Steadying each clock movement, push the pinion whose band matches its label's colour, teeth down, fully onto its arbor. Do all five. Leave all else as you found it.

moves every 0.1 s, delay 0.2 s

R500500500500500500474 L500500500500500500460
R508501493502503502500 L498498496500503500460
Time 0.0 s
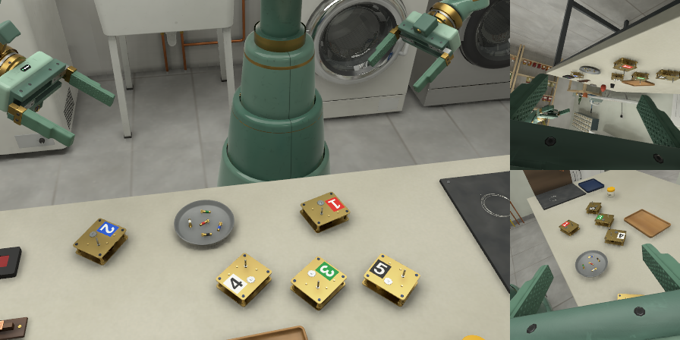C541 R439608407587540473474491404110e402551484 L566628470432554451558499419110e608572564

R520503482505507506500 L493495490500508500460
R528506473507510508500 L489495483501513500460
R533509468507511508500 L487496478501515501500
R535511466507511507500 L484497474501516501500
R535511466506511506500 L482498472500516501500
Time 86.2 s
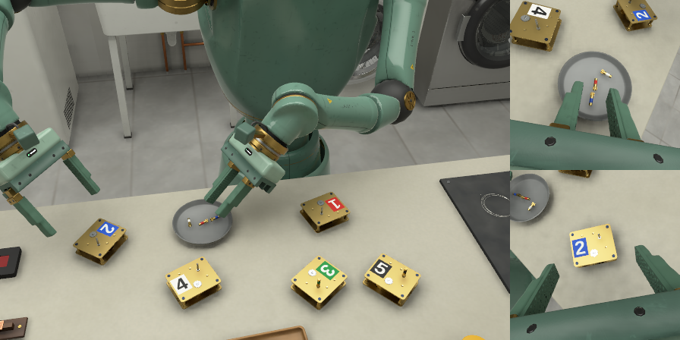C541 R426645394554580473455500411094e386587479 L481655406437566459446500584030e570643470

L500500500500500500483
L500503500
L500506501
L501507501
L501507500
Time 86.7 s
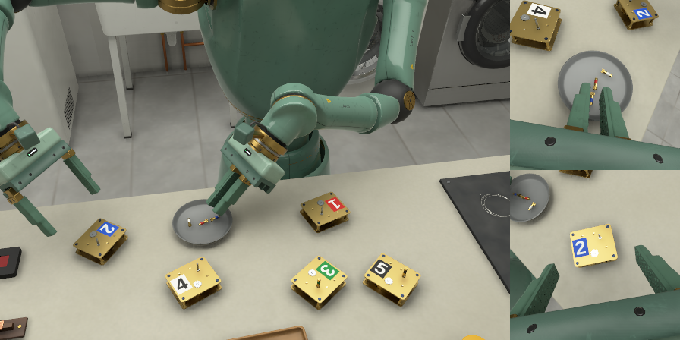C541 R426646394554580473455500410094e386587479 L481657406437566459446501584013e570644470

L500507500
L500507501
L500504501
L501502500
L500501500
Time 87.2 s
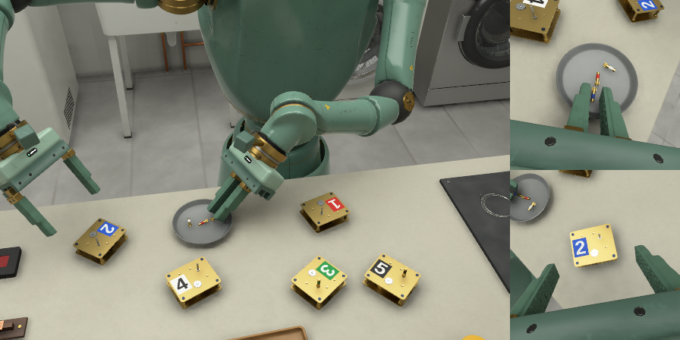C541 R426646394554580473455500410094e386587479 L481660406437566459446500584013e570645471

hold
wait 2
L500495500
L500490500
L500487501
L500488501500500501517
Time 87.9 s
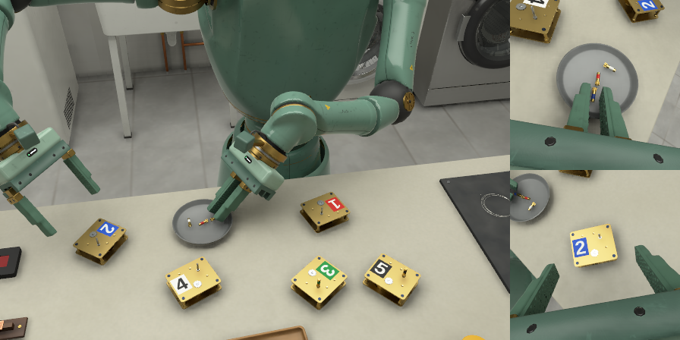C541 R426646394554580473455500410094e386587479 L481658406437566459446501584013e570644471

L500492500
hold
hold
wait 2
L500503501500500500483
L500506501
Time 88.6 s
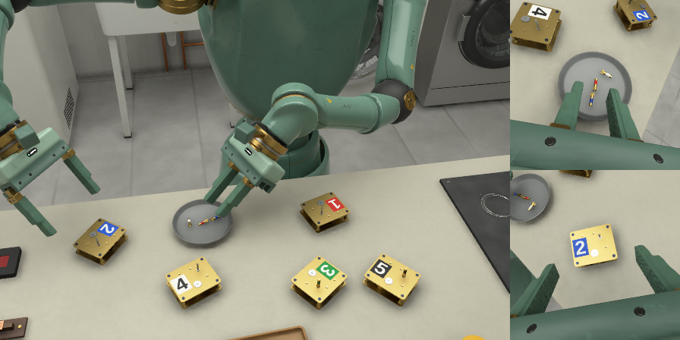C541 R426645394554580473455500410094e386587479 L481655406437566459446500584030e570644470

L501507500
L501507500
L500507500
L500506500
L500505501
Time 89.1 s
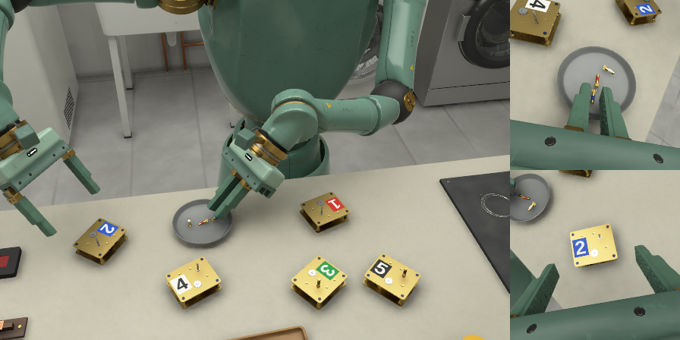C541 R426645394554580473455500410094e386587479 L481659406437566459446500584013e570645471

L500503501
hold
hold
L501495500
L501490500
L500487500
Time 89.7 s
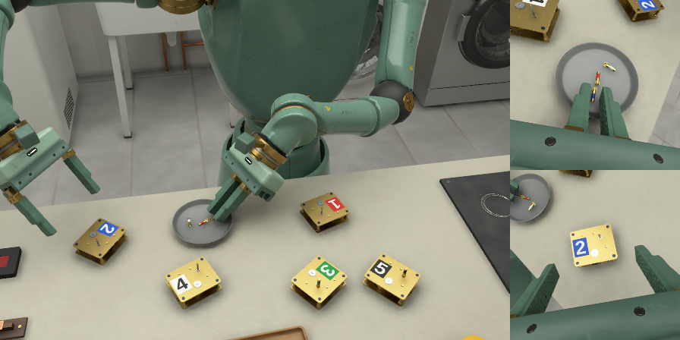C541 R426646394554580473455500410094e386587479 L481661406436566459446500584013e570645471

L499488501500501499517
L499492501
L500497500500500500500
hold
hold
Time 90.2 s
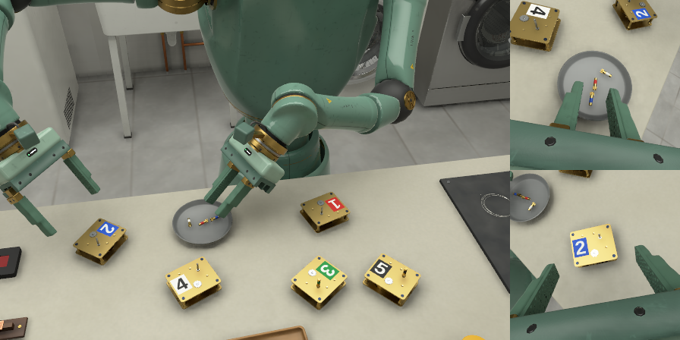C541 R426646394554580473455500410094e386587479 L481655406437566460446500584030e570643470

hold
R497489502 L503495502
R495480503499500498500 L505492504
R497483503496499493500 L504493503500501500500
R499493501494499489500 L501497501500503500500
R501508498494500488500 L498503498
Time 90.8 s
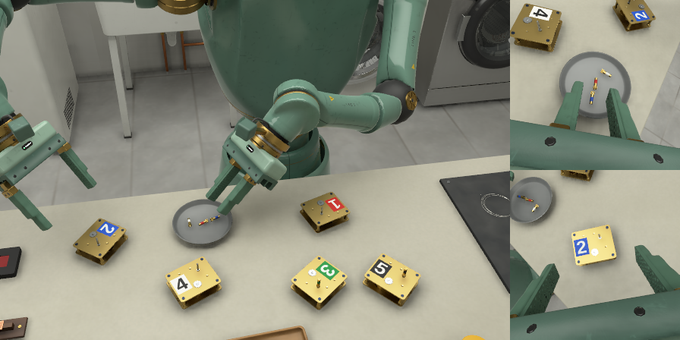C541 R425640395556578472456500410094e386586481 L482653407437566460447500585030e571643469

R504519498495501489500 L495507497
R503515499496501493500 L496505499
R500505500498500498500
hold
hold
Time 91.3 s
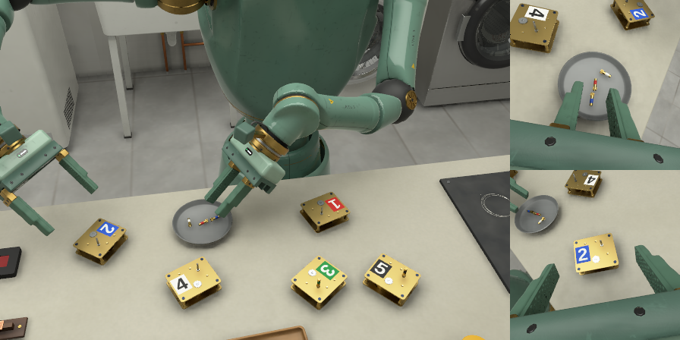C541 R426645394569564466456500410094e386587482 L481655406436566461449500586030e570643469

L500504500500499500483
L500507500500498500500
L501507501500498500500
L501507501500498500500
L500507500
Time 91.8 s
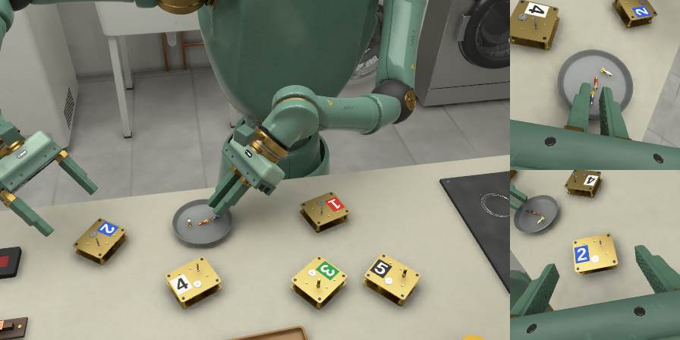C541 R426645394569564466456500410094e386587481 L481657406436566460447500585013e570644470

L500506500
L500504501
L501503501
hold
L500500500
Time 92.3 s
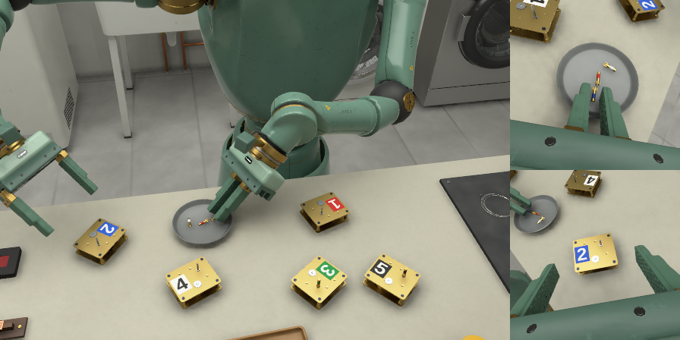C541 R426645394569564466456500410094e386587481 L481661406437566459446500584013e570645471

hold
hold
L500495500
L500490500
L500487501
L500487501500500500517
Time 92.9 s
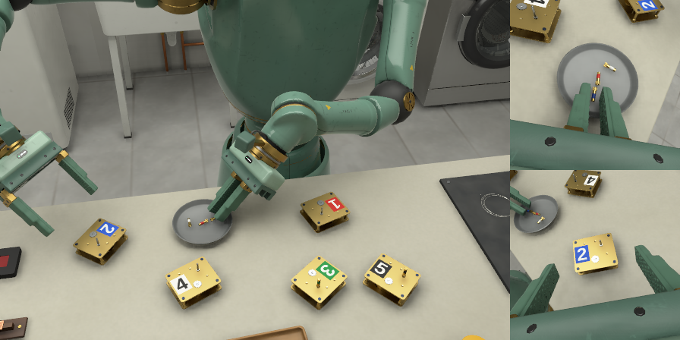C541 R426645394569564466456500410094e386587481 L481659406437566459446500584013e570644471

L500492500
hold
hold
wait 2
L500503501500500500483
L500506501
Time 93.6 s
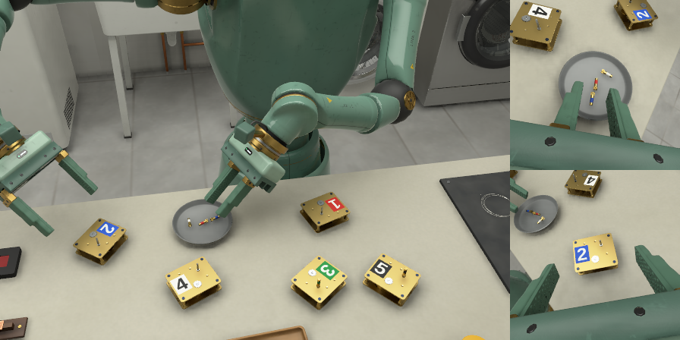C541 R426645394569564466456500410094e386587481 L481655406437566459446500584030e570643470

L500507501
L500507501
L501507500
L501507500
L500505501
